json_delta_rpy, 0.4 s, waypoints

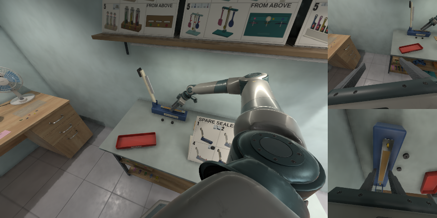R 643 -521 90, 45 30 -84, -56 83 0, 44. L 535 384 344, 57 -52 -64, -62 -78 9, 128. Base. Head -36 43. Camera 121 -49 733, 59 -43 -68, -59 -81 0

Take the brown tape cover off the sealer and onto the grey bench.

{"right": {"position": {"x": 0.3, "y": -0.3, "z": -0.1}, "rotation": {"roll": -0.1, "pitch": 0.0, "yaw": -0.1}, "grip": 0.03}, "left": {"position": {"x": -0.4, "y": 0.0, "z": 0.0}, "rotation": {"roll": 0.0, "pitch": -0.1, "yaw": 0.0}}, "base": {"forward": -0.1, "left": -0.2, "turn_left": 0.1}}
